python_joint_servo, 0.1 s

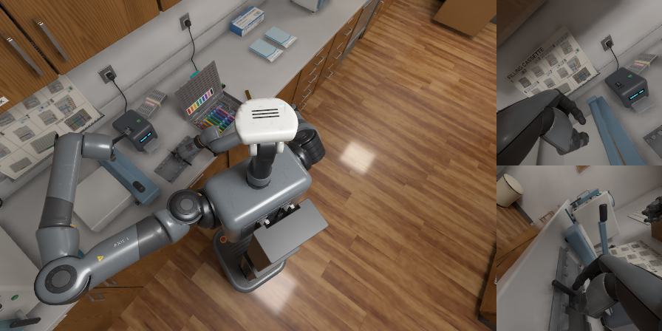R joints 48 36 -82 103 39 -18 -10, 485 127 29, 37 30 -88, -11 95 28, 3, tips 17 33 124, 25 61 125, 6 44 75, -13 41 66. L joints 96 121 -88 125 -99 67 -127, 458 368 313, 0 0 -100, -90 -43 0, 5, tips 16 -31 123, 25 -61 125, 6 -44 75, -13 -40 67. Torso joints 756. Base. Camera -150 187 1121, 36 -26 -90, -52 -85 4
right.servo_j([0.844, 0.631, -1.429, 1.790, 0.674, -0.313, -0.173])
right.gripper.move(0.003)
right.move_thumb(0.017, 0.033, 0.124)
right.move_index(0.025, 0.061, 0.125)
right.move_middle(0.006, 0.044, 0.075)
right.move_ring(-0.013, 0.041, 0.066)
left.servo_j([1.677, 2.112, -1.540, 2.177, -1.737, 1.161, -2.209])
left.gripper.move(0.005)
left.move_thumb(0.016, -0.031, 0.123)
left.move_index(0.025, -0.061, 0.125)
left.move_middle(0.006, -0.044, 0.075)
left.move_ring(-0.013, -0.040, 0.067)
torso.move(0.756)
base.move(0.000, 0.000, 0.000)

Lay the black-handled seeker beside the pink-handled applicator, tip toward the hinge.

right.servo_j([0.844, 0.618, -1.434, 1.768, 0.675, -0.302, -0.179])
right.gripper.move(0.004)
right.move_thumb(0.016, 0.033, 0.124)
right.move_index(0.024, 0.061, 0.125)
left.move_thumb(0.017, -0.031, 0.123)
left.move_middle(0.006, -0.044, 0.074)
